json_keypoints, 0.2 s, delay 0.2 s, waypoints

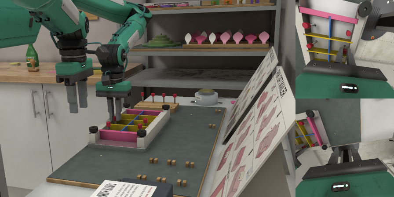R 360 -60 999, 0 0 -100, 0 -100 0, 40. L 358 173 895, 0 -1 -100, -100 0 0, 13. Base. Camera 800 -799 1231, -31 92 -25, 95 31 -4
{"right": {"points": [360.5, -60.3, 1119.4, 360.5, -29.8, 999.6, 360.5, -89.7, 999.3]}, "left": {"points": [358.7, 174.3, 1014.7, 341.8, 173.1, 894.7, 374.8, 173.0, 894.6]}, "base": [0.0, 0.0, 0.000]}

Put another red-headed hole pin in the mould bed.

{"right": {"points": [360.7, -60.2, 1119.3, 360.9, -29.6, 999.5, 360.7, -89.5, 999.1]}, "left": {"points": [360.0, 173.6, 1014.6, 336.1, 172.5, 894.8, 381.6, 172.4, 894.4]}, "base": [0.0, -0.6, 0.000]}
